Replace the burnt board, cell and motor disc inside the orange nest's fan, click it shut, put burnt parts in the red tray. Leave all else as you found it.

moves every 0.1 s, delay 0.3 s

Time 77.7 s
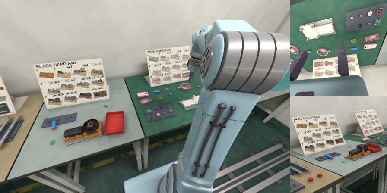C542 R563585376500600500406500467072e544524297

hold
B500504500
B500513500
B500526500
B500539500
B500549500
B500556500
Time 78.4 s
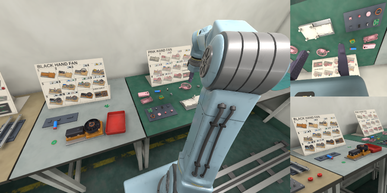C542 R563585376500600500406500467072e543524296

B500560500
B500560500
B500558500
B500551501
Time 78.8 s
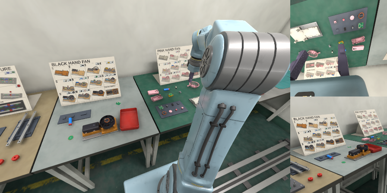C542 R563585376500600500406500467072e544524297

B500543501
B500532500
B500520499
hold
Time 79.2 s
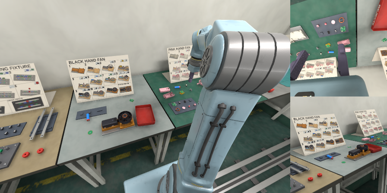C542 R563585376500600500405500467072e544524297

hold
R499501500 B500500500
R489502498500502500500
R477504496500505500477
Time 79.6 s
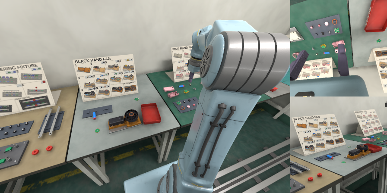C542 R563585376500600500405500467072e544524296

R466507495500510500500
R458509494500514500500
R453510493500516500500
R453511492500518500500
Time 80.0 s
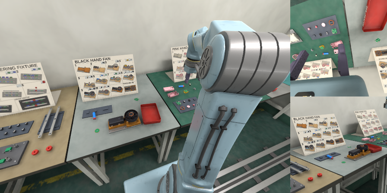C542 R554587374500600500403500475063e542523294

R453511493500519500500
R454510493500520500500
R455511493500522500500
R455511493500523500500
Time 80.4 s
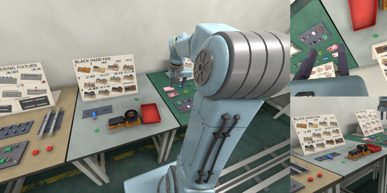C542 R534591371500600500400500501049e538522291

R456512493500523500500
R456513493500523501500
R456513493500523501500
R456513493500523500500
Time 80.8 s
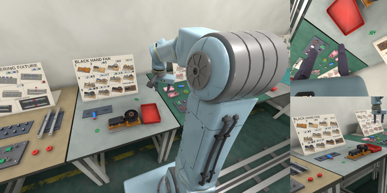C542 R514596367501600500406501534049e535522291

R456514493500522500500
R456514493500522501500
R456516493500522501500
R457517494500521500500
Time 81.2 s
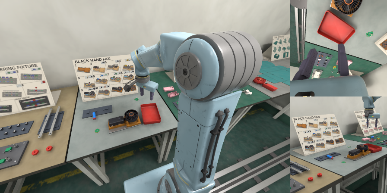C542 R495602364500600500423500563049e530523295

R457519494500520500500
R457521494500519500500
R459525493500517500500
R464527494500514501500
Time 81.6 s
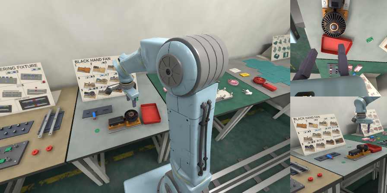C542 R476609361500600500446500584049e522526301

R476525496500510501500
R488520498500506501500
R496511500
R500503501501501500500
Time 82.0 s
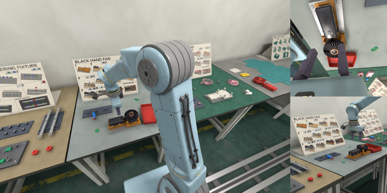C542 R462620358500600499465501594049e513530307

hold
R500500500500500500500
hold
hold
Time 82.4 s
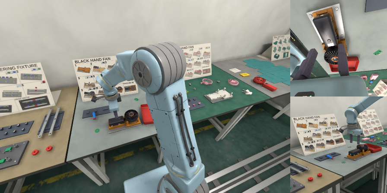C542 R460623358500600500468500595049e511531308

hold
R498509497
R496519495
R495522495500499500500
R497519497
R499512498
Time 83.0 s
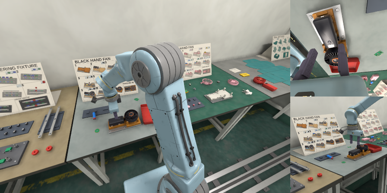C542 R460627357500600500468500595049e510532309

hold
hold
hold
hold
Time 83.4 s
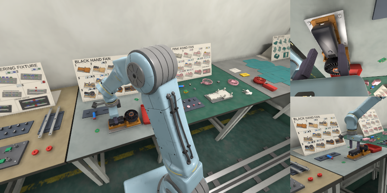C542 R459633356500600500467500594049e508533311

R501506499
R502511498
R501513498
R501511499
R500507499
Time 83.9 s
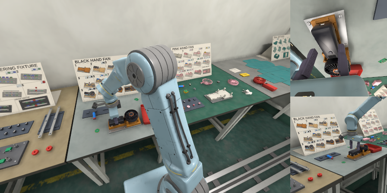C542 R459635355500600500467500594049e507534312

R501502499
hold
hold
R500500499500501500482
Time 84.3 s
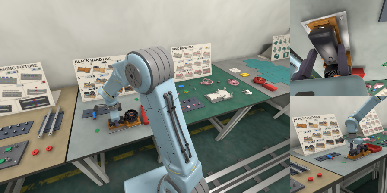C542 R459638355500600500467500594049e506535313

hold
R500500499500500500500
hold
hold
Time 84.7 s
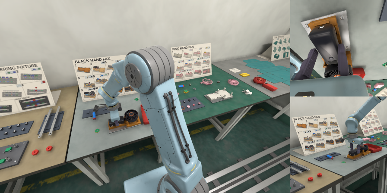C542 R460638355500600500468500595040e506535312

hold
R500500500500500500490
hold
hold
hold
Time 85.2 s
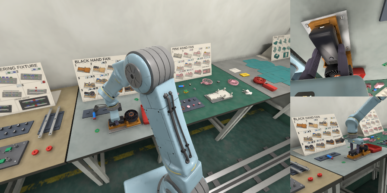C542 R460638355500600500468500595039e506534312

hold
R499490500
R499480499
R494475492
R488479484
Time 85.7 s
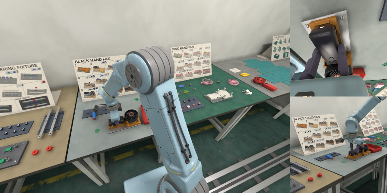C542 R460637355500600500468500595039e507534312

R479488472
R472498463
R468510458
R470519461e482505496
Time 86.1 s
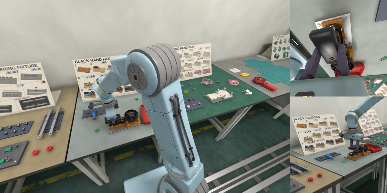C542 R454628348500600500468500595039e508531306

R475528467
R481533474
R488531484
R495524494
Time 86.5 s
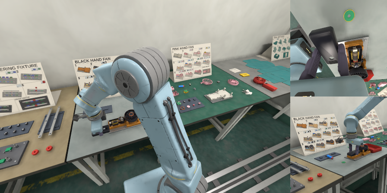C542 R442636331500600500468500595039e500533303

R499515499
R500507499
R501502500
hold
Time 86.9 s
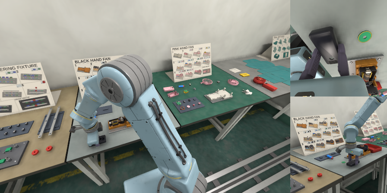C542 R439646327500600500468500595039e493537304

hold
R500501500500500500510
hold
hold
hold
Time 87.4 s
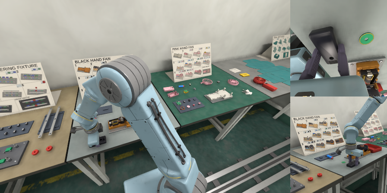C542 R439647327500600500468500595039e493538305

hold
hold
R500491502
R500481503
R502470504
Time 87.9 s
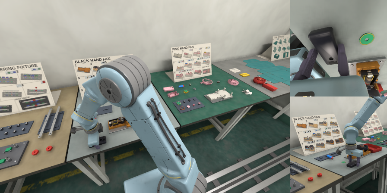C542 R439647327500600500468500595049e492538305

R506462507500500500468
R515461515
R525466524
R532479532
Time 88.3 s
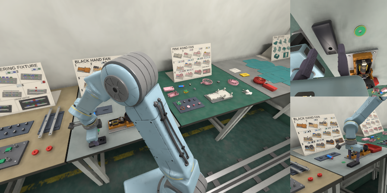C542 R440635329500600500468500595047e499533302

R536493536
R537506537
R535513535
R526516526
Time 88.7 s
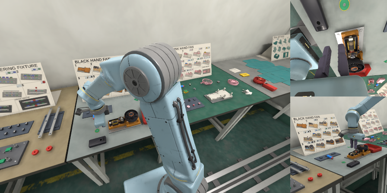C542 R453625341500600500468500595017e509530302

R516515516
R508508507
hold
hold
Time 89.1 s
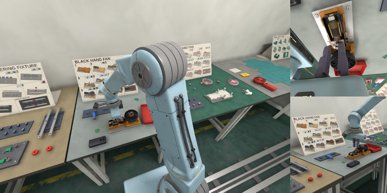C542 R464631353500600500468500595017e511531307

hold
hold
R500504499500499500500
R500508498
R500509498
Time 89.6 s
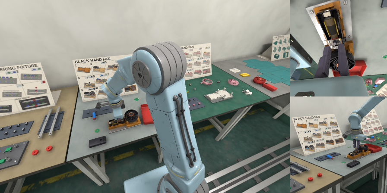C542 R465632354500600500468500595017e511531308

R500507499
R500504499
R500501499
hold
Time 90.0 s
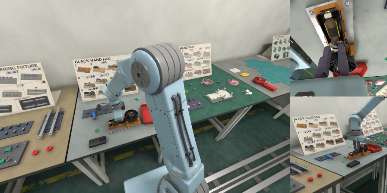C542 R465635353500600500467500594017e510532309

R500500499500500500490
hold
hold
hold
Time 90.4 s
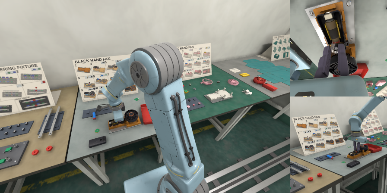C542 R465635353500600500467500594017e510532309

hold
R500500500500500500497
hold
hold
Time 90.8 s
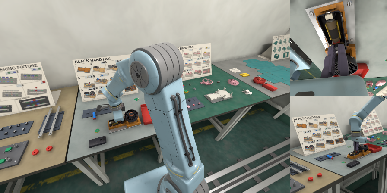C542 R465635352500600500467500594007e510532309

R497492501
R491484501e504498498
R476483502
R462489503
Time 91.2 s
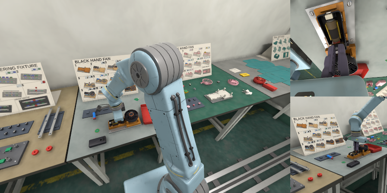C542 R465635352500600500467500594007e510531308

R453501503
R454514503
R462529503
R474537502
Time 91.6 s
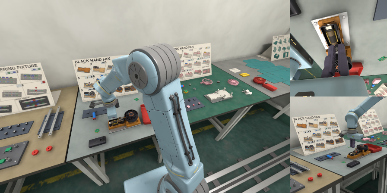C542 R453629353500600500467500594007e504534311

R487534501
R495525500
R500515500
R500507500
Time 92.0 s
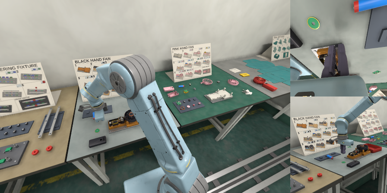C542 R438642354500600500467500594007e492543317

R500503500
R500502500
hold
hold
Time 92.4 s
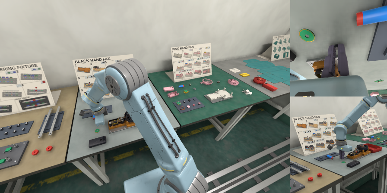C542 R438647354500600500467500594007e491545318

R500500500
hold
hold
hold
R500500500500500500509
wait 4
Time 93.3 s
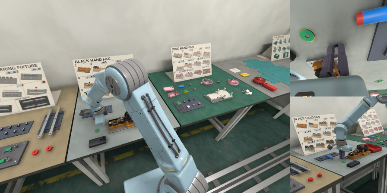C542 R438647354500600500467500594016e491545318

hold
R500490501
R502478502500500500506
R509464502
R518458501
R532464500
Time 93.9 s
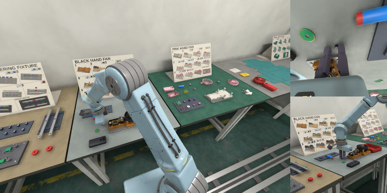C542 R438644354500600500467500594016e493543317

R543477500
R550494501
R549507501
R537514501
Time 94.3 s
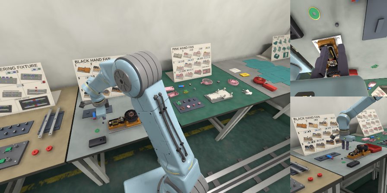C542 R448629355499600500467500594022e505534310

R523514501
R511508500
R504503500
hold
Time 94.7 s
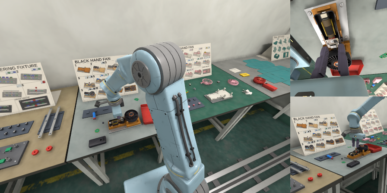C542 R466632356499600500467500594022e512531309

hold
hold
R500505499
R500510498
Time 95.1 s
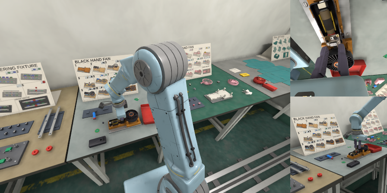C542 R468633356500600500467500594022e512531309

R501508498
R501503498
hold
hold
